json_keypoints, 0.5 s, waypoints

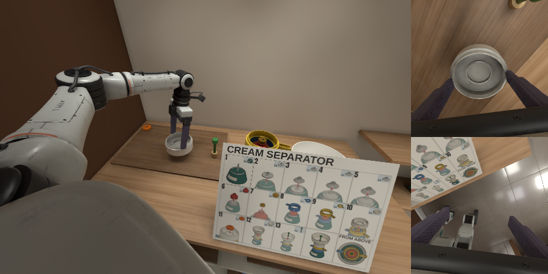R 397 -188 294, -1 0 -100, 0 -100 0, 128. L 441 524 109, -18 6 -98, -29 -96 -1, 115. Base. Head 43 38. Camera 133 60 538, 57 54 -61, 69 -73 0
{"right": {"points": [398.4, -187.1, 413.5, 397.4, -113.6, 293.2, 397.4, -261.6, 293.8]}, "left": {"points": [463.6, 516.8, 226.4, 421.8, 459.9, 108.4, 461.0, 588.7, 109.1]}, "base": [0.0, 0.0, 0.000], "head": [0.758, 0.659]}

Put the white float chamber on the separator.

{"right": {"points": [398.3, -187.4, 413.6, 397.3, -113.8, 293.3, 397.4, -261.8, 293.8]}, "left": {"points": [499.6, 435.3, 320.4, 437.3, 417.3, 202.7, 532.8, 491.2, 202.8]}, "base": [-0.1, 0.0, 0.000], "head": [0.756, 0.659]}
